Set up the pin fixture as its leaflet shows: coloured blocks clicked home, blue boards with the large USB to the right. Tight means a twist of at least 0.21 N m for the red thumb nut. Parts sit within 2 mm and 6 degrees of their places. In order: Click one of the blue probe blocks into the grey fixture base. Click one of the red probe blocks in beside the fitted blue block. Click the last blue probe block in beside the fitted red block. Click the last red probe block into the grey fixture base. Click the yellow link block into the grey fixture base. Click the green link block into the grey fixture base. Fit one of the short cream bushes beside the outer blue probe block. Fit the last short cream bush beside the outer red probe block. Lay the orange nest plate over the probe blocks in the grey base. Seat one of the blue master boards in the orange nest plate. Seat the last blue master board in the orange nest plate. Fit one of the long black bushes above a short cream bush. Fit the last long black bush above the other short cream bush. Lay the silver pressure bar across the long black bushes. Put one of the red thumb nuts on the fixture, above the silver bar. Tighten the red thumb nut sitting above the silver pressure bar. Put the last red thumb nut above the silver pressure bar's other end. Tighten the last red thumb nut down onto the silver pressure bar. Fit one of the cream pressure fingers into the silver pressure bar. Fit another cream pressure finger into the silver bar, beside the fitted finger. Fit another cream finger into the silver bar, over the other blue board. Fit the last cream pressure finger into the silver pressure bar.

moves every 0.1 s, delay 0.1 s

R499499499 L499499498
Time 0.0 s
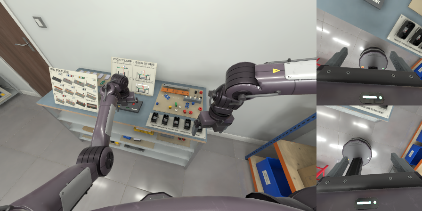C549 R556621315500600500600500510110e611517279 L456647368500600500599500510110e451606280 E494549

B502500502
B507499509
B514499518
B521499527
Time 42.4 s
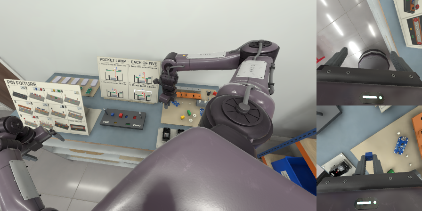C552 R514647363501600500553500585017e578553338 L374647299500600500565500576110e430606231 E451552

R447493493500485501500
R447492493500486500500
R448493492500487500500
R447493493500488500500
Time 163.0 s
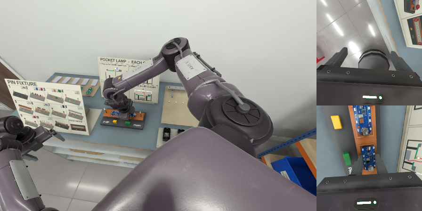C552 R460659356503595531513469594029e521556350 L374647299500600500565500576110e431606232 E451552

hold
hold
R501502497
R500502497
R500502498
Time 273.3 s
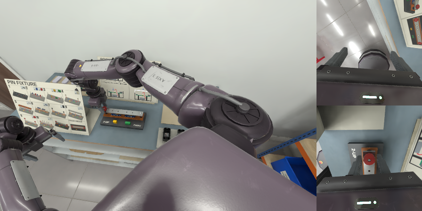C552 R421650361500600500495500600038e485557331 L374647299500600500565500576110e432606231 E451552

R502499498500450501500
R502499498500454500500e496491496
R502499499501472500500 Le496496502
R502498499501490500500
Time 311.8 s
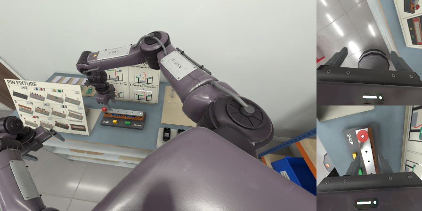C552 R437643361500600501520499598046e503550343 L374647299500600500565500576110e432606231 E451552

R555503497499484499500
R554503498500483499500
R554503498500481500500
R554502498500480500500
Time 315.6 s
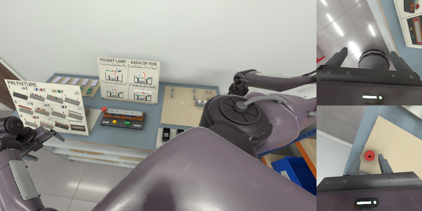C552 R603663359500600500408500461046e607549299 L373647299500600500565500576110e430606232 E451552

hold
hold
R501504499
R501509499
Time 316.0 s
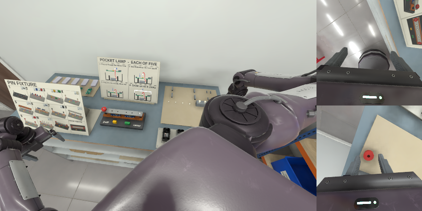C552 R602663359500600500408500461046e607549299 L373647299500600500565500576110e430606232 E451552

R500511499
R500509500
R501505499
hold
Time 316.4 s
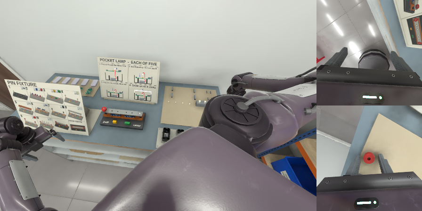C552 R603668359500600500408500461046e606551301 L373647299500600500565500576110e430605232 E451552

hold
R500498499500500500460
R500499499500500500460
R500499499500500500460
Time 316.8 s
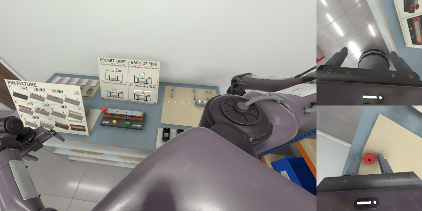C552 R603668359500600500408500461046e606551301 L373647299500600500565500576110e430606232 E451552

hold
hold
R500499499501500500466
hold
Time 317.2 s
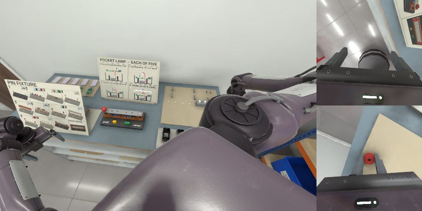C552 R603668359500600500408500461027e606551301 L373647299500600500565500576110e430606232 E451552

R500499499500500500500
hold
hold
hold
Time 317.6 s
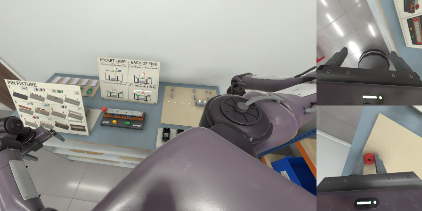C552 R603668359500600500408500461027e606551301 L373647299500600500565500576110e430606232 E451552

hold
R498490498
R494482498
R483480497500497500500e502495494
R471482497500492500500e501496497
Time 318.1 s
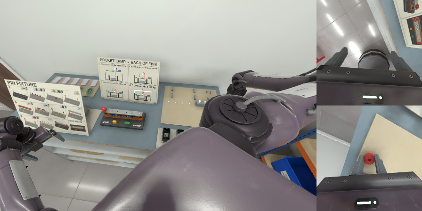C552 R601663359500600500408500461027e607549299 L373647299500600500565500576110e430605232 E451552

R460484497500487500500e499496503
R453486497500482500500e496498510
R450488497500477500500e495498514
R449489496500475500500e493500518
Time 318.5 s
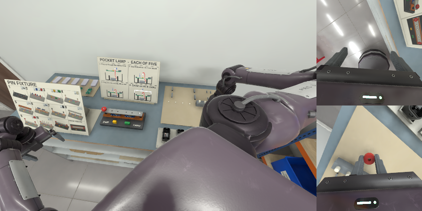C552 R580656358500600500422500437027e606547301 L373647299500600500565500576110e430605232 E451552

R449489497500472500500e491501522
R449490496500470500500e489503525
R449490496500468500500e487503527
R449489496500466500500e485503529
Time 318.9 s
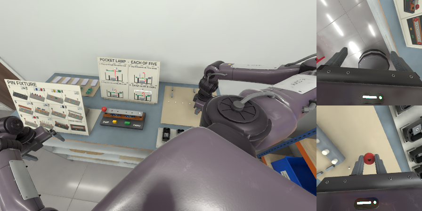C552 R560652358500600501452501412027e604547307 L373647299500600500565500576110e430606232 E451552

R449490496499466500500e482506531
R449489497500465500500e480508532
R450490496500465500500
R449489496500465500500
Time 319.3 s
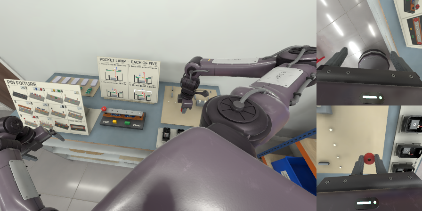C552 R537648357500600500504500400027e597549320 L374647299500600500565500576110e430606232 E451552

R449490495499466500500
R449490496500467501500
R449490497500469501500
R449489497500470500500
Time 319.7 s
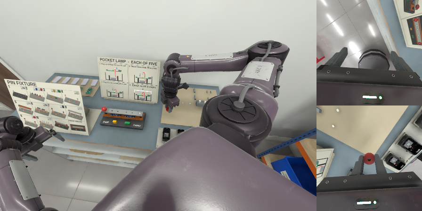C552 R512643355500600500558500418027e580553337 L374647299500600500565500576110e430606231 E451552

R450489496500472500500
R450490496500475500500
R450492496500479500500e451496521
R451494496501482500500e450487517 Le498497502
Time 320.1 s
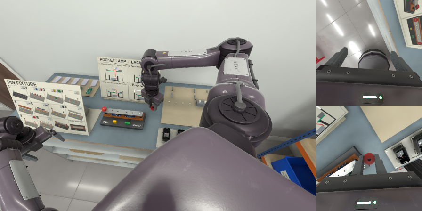C552 R493640354500600499582500443027e566555345 L374647299500600500565500576110e431606231 E451552

R459499497501488501500e455486512 Le498498502
R469505497500493500500e463489507
R483511498e476492504
R495513499
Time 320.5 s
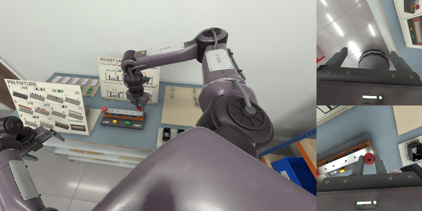C552 R476641354501600500591499458027e548549350 L374647299500600500565500576110e431606232 E451552

R501509499
R501502498
hold
hold
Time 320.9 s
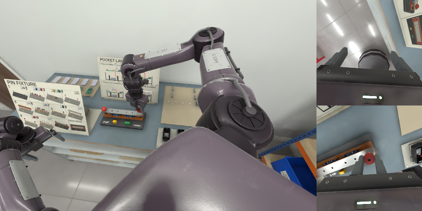C552 R476644354500600500591500458027e545549351 L374647299500600500565500576110e431606231 E451552

R500502498
R500505498
R501504499
R501502499
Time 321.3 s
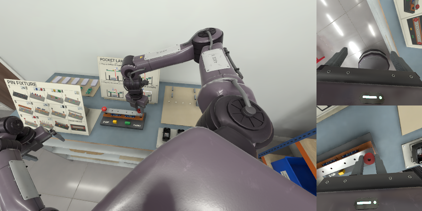C552 R476646353500600500591500458027e544549351 L374647299500600500565500576110e431606232 E451552

R500503499
R500505498
hold
hold
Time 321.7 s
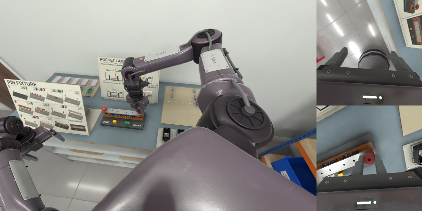C552 R476648353500600500591500458027e544550351 L374647299500600500565500576110e431606232 E451552

R500499499
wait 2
R500501498
R500504498
R500504499
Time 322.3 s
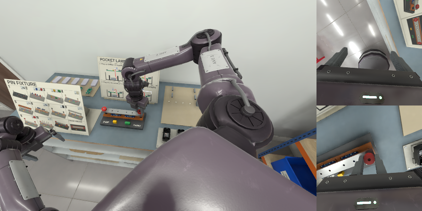C552 R476648353500600500591500457027e544550351 L374647299500600500565500576110e431606232 E451552

R500502499500504500500
R500501498501523500500
R500501499501543500500
R500501499500553500500
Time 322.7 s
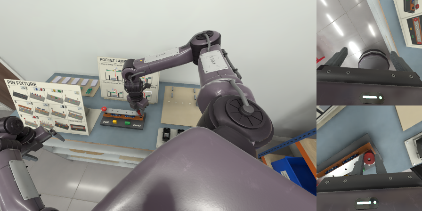C552 R476649354500600500578500437027e543551351 L374647299500600500565500576110e431606232 E451552

R500501499500556501500e498504501
R500501499501556500500
R500501499500556500500
R500501499500556501500
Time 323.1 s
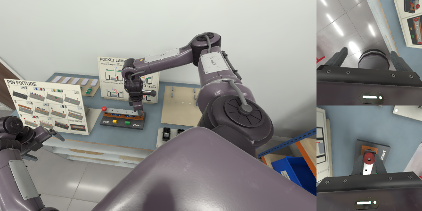C552 R476649354500600500506500400027e544553351 L374647299500600500565500576110e431606232 E451552

R500501499501556500500
R500501499500556500500
R500501499500556500500e498504500
R500501499501555500500
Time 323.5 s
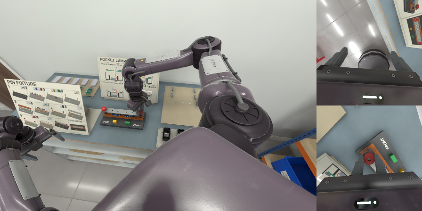C552 R476649354500600500430500429027e545556351 L374647299500600500565500576110e431606232 E451552

R500501499501555500500
R500501499500556500500
R500501499500556500500
R500501499500556500500e497503500
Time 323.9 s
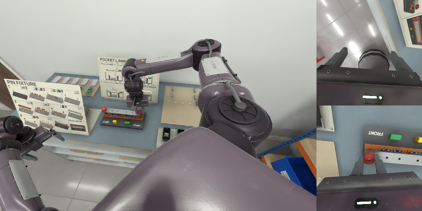C552 R476649354500600500400500504027e546558350 L374647299500600500565500576110e431606232 E451552

R500501499500556500500
R500501499500556500500
R500501499500556500500e495498501
R500501499500556500500
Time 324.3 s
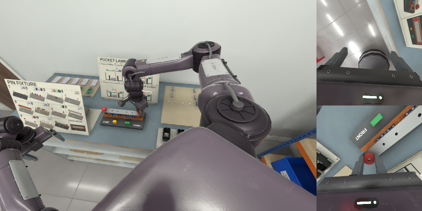C552 R476649354500600500436500577027e546559350 L374647299500600500565500576110e431605232 E451552

R500501499500556500500
R500501499500556500500
R500501499500555500500e497502500
R500501499500555500500e495495501
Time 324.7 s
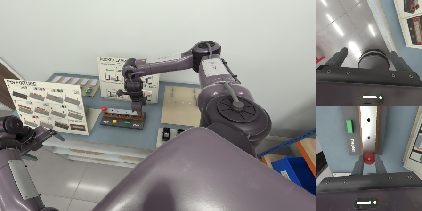C552 R476649354500600500515500599027e546559350 L374647299500600500565500576110e431606232 E451552

R500501499500556500500
R500501499500556500500
R500501499500552500500
R500501499500533500500
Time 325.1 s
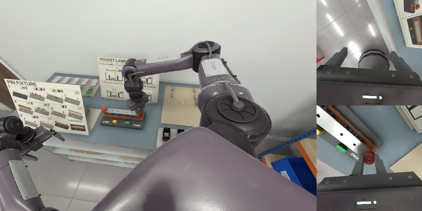C552 R476649354500600500583500556027e546559350 L374647299500600500565500576110e431606232 E451552

hold
hold
R500501499500501500500
hold
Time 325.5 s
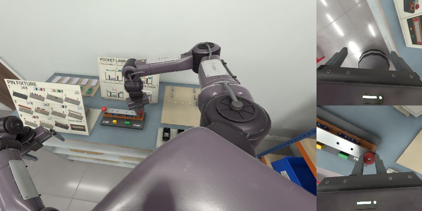C552 R476649354500600500592500539027e546560350 L374647299500600500565500576110e431606232 E451552

hold
R500499499
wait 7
R500499498500500500511
hold
R500500499
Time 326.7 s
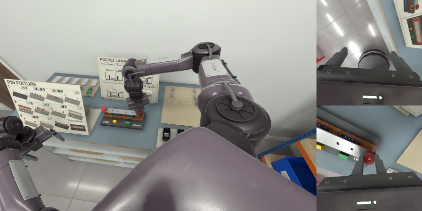C552 R476649354500600500592500539027e546560350 L374647299500600500565500576110e431606232 E451552

hold
hold
hold
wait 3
R500499498500485500500
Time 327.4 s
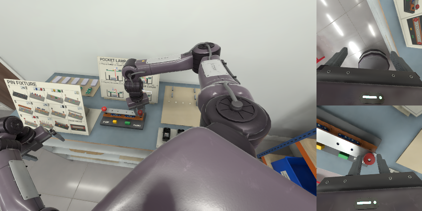C552 R476650354500600500592500539038e546560350 L374647299500600500565500576110e431606232 E451552

R500499498500463500500
R500499498500449500500
R500499499500445500500
R500499499500445500500e497495501
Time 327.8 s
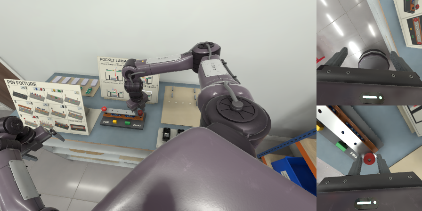C552 R476650353500600500564500577038e546560350 L374647299500600500565500576110e431606232 E451552

R500499499500445500500
R500499498500445501500
R500499498500445500500e496494501
R501499499501445500500
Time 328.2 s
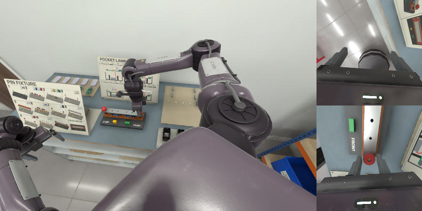C552 R476650353500600499476501597038e546557350 L374647299500600500565500576110e431606232 E451552

R500498499501445500500
R501499499500445500500
R500499498500445500500
R500499499500445500500e494494501
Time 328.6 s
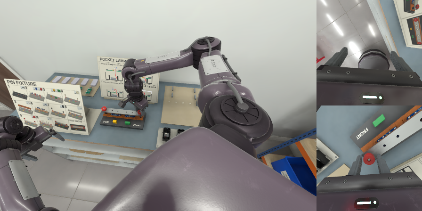C552 R476649354500600500417500556038e545556351 L374647299500600500565500576110e431606232 E451552

R500499499500445500500
R500499499500445500500
R500499498500445500500
R500499498500445500500
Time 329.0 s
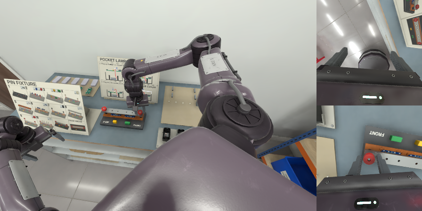C552 R476650354500600500403500476038e544554351 L374647299500600500565500576110e431606232 E451552

R500499498500445501500e496493501
R500499499500445501500
R501499499501445500500
R501499498501445500500
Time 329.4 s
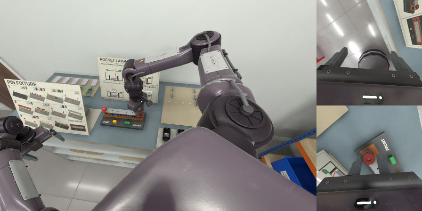C552 R476650354500600500462500407038e544551351 L374647299500600500565500576110e431606232 E451552

R500499498500445500500
R500499499500445500500e493493500
R500499499500445500500
R500498499500445500500
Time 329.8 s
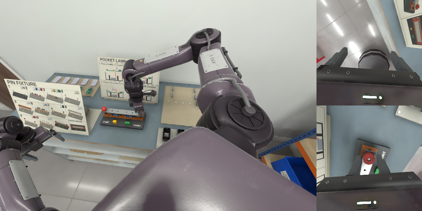C552 R476650353500600500544500410038e543548351 L374647299500600500565500576110e431606232 E451552

R501499499500445500500
R500499499500460500500
R500499498500482500500
hold
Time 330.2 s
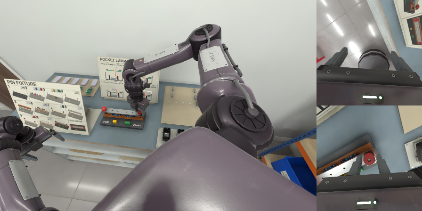C552 R476650354500600500589500454038e542547351 L374647299500600500565500576110e431606232 E451552

R501499499500500500462
R500499499
hold
hold
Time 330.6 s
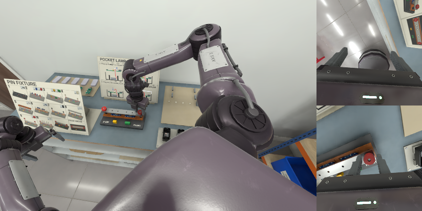C552 R476649354500600500591500458035e542547351 L374647299500600500565500576110e431606232 E451552

hold
R500499499
hold
R500499499501515500500e495500500
R500499499501537500500
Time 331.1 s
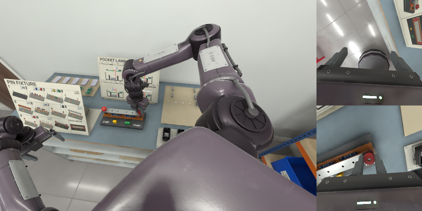C552 R476650354500600500591500458027e542547351 L374647299500600500565500576110e431606232 E451552

R500499499500551500500
R500499499500555500500
R500499499501555500500e498505500
R500499499501555500500
